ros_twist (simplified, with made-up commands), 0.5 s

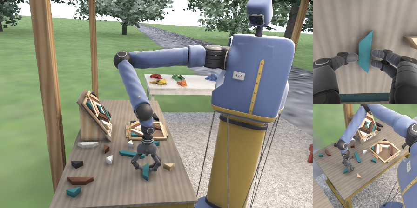R 581 -393 870, 0 0 -100, -52 85 0, 33, tips 0 -29 159, 15 27 160, -15 26 161. Base. Camera 1479 119 1659, -83 -44 -35, -49 87 6

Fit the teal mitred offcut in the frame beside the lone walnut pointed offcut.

twist: {linear: {x: 0.000, y: 0.000, z: -0.014}, angular: {x: 0.00, y: 0.00, z: 0.00}}
gripper: {position: 0.011}
thumb: {thumb_x: 0.000, thumb_y: 0.011, thumb_z: -0.001}
index: {index_x: 0.000, index_y: -0.009, index_z: -0.002}
middle: {middle_x: 0.000, middle_y: -0.010, middle_z: -0.002}
cmd_vel: {linear: {x: 0.000, y: 0.000}, angular: {z: 0.000}}
